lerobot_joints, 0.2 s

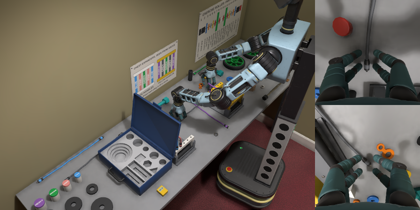R joints 37 11 -61 70 38 -81 79, 462 -50 52, 1 3 -100, 85 -53 -1, 24, tips 18 -20 131, 19 20 131, -19 20 131, -19 -20 131. L joints 34 39 -53 63 58 -68 5, 486 327 22, 0 -5 -100, -99 17 0, 24, tips 19 20 131, 19 -20 131, -19 -21 131, -19 20 131. Torso joints 818. Base. Camera -157 1577 1447, 39 -62 -68, -84 -54 0
{"right_j1.pos": 36.6, "right_j2.pos": 11.3, "right_j3.pos": -60.6, "right_j4.pos": 69.5, "right_j5.pos": 37.7, "right_j6.pos": -81.0, "right_j7.pos": 79.3, "right_grip.pos": 22, "right_thumb_x.pos": 18.4, "right_thumb_y.pos": -20.2, "right_thumb_z.pos": 131.3, "right_index_x.pos": 18.6, "right_index_y.pos": 20.3, "right_index_z.pos": 131.2, "right_middle_x.pos": -18.6, "right_middle_y.pos": 20.0, "right_middle_z.pos": 131.0, "right_ring_x.pos": -18.6, "right_ring_y.pos": -20.2, "right_ring_z.pos": 131.2, "left_j1.pos": 34.2, "left_j2.pos": 39.1, "left_j3.pos": -52.8, "left_j4.pos": 62.6, "left_j5.pos": 57.6, "left_j6.pos": -68.2, "left_j7.pos": 5.2, "left_grip.pos": 22, "left_thumb_x.pos": 18.8, "left_thumb_y.pos": 20.3, "left_thumb_z.pos": 131.4, "left_index_x.pos": 18.6, "left_index_y.pos": -20.0, "left_index_z.pos": 131.3, "left_middle_x.pos": -18.6, "left_middle_y.pos": -20.5, "left_middle_z.pos": 131.0, "left_ring_x.pos": -18.6, "left_ring_y.pos": 20.3, "left_ring_z.pos": 131.3, "t1.pos": 817.9, "forward.pos": 0.0, "left.pos": 0.0, "turn_left.pos": 0.0}

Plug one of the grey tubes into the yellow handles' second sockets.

{"right_j1.pos": 37.5, "right_j2.pos": 11.7, "right_j3.pos": -62.6, "right_j4.pos": 69.9, "right_j5.pos": 39.3, "right_j6.pos": -80.5, "right_j7.pos": 69.7, "right_grip.pos": 22, "right_thumb_x.pos": 18.4, "right_thumb_y.pos": -20.6, "right_thumb_z.pos": 131.3, "right_index_x.pos": 18.6, "right_index_y.pos": 21.1, "right_index_z.pos": 131.3, "right_middle_x.pos": -18.6, "right_middle_y.pos": 19.8, "right_middle_z.pos": 131.1, "right_ring_x.pos": -18.6, "right_ring_y.pos": -20.1, "right_ring_z.pos": 131.2, "left_j1.pos": 34.2, "left_j2.pos": 39.0, "left_j3.pos": -52.8, "left_j4.pos": 62.6, "left_j5.pos": 57.6, "left_j6.pos": -68.2, "left_j7.pos": 5.2, "left_grip.pos": 22, "left_thumb_x.pos": 18.8, "left_thumb_y.pos": 20.3, "left_thumb_z.pos": 131.4, "left_index_x.pos": 18.6, "left_index_y.pos": -20.0, "left_index_z.pos": 131.3, "left_middle_x.pos": -18.6, "left_middle_y.pos": -21.0, "left_middle_z.pos": 131.2, "left_ring_x.pos": -18.6, "left_ring_y.pos": 20.2, "left_ring_z.pos": 131.3, "t1.pos": 817.9, "forward.pos": -0.1, "left.pos": 0.1, "turn_left.pos": 0.0}
